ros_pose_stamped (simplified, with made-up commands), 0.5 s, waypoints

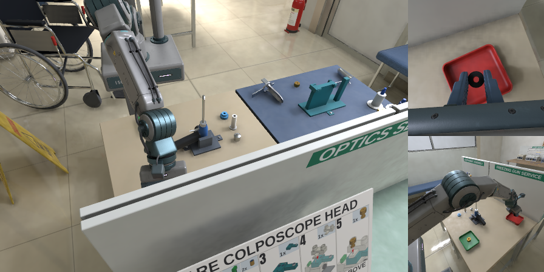R 828 26 65, 50 -5 -86, -11 -99 0, 23. Base. Camera 1160 16 676, -66 20 -72, 28 96 1
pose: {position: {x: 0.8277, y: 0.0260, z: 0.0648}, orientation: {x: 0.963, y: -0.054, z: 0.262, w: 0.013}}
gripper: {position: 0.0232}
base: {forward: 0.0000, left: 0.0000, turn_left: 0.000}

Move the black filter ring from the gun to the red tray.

pose: {position: {x: 0.8293, y: 0.0256, z: 0.0639}, orientation: {x: 0.963, y: -0.055, z: 0.265, w: 0.013}}
gripper: {position: 0.0000}
